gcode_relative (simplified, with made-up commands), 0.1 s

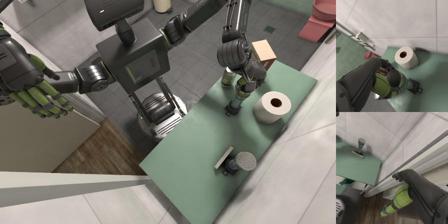R 276 -257 450, 0 0 -100, 100 0 0, 96, tips 15 -12 123, 21 106 124, 4 106 125, -13 107 122, -28 104 102. L 465 281 205, 0 -1 -100, -33 -94 1, 52, tips 16 -14 125, 24 -81 126, 6 -81 125, -10 -40 61, -21 -40 55. Camera 615 -92 743, -40 10 -91, 52 84 -14

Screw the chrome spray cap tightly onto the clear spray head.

T2 G91 G1 X0.0 Y0.0 Z0.0 A0.1 B0.1 C-10.4 S37.2
T2 M100 (thumb) -0.1 4.3 1.0
T2 M100 (index) 0.3 -2.4 0.0
T2 M100 (middle) -0.1 -2.5 0.5
T2 M100 (little) -0.3 -0.1 -1.4
